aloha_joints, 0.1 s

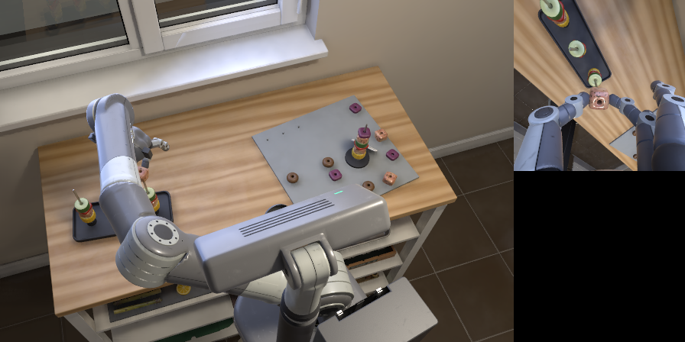R joints -72 55 -76 93 26 86 14, 599 221 1074, 7 -8 -99, 65 -76 11, 30, tips 0 -28 176, 30 96 176, 0 25 178, -30 95 176. Torso joints 815. Base. Camera -228 314 2266, 48 -26 -84, -48 -88 0
[-1.260, 0.953, -1.325, 1.626, 0.445, 1.493, 0.236, 0.20, 0.000, -0.028, 0.176, 0.030, 0.096, 0.176, 0.000, 0.025, 0.178, -0.030, 0.095, 0.176, 0.815, 0.000, 0.000, 0.000]

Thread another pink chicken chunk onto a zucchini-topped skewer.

[-1.260, 0.983, -1.322, 1.642, 0.489, 1.471, 0.227, 0.10, 0.000, -0.022, 0.174, 0.030, 0.096, 0.176, 0.000, 0.014, 0.175, -0.030, 0.094, 0.176, 0.815, 0.000, 0.000, 0.000]
